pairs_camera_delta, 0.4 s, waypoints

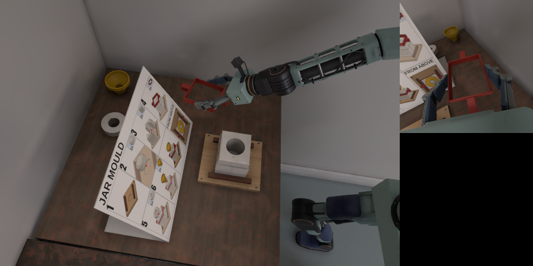R 21 -136 996, -74 4 68, 40 -78 48, 99. Base. Camera 893, 4 -51 -86

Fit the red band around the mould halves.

position x=+21 y=+32 z=-66 rotation rx=-1.2 ry=+12.7 rz=+21.9 grip=-9 | base forward=+0 left=+0 turn_left=+0.0
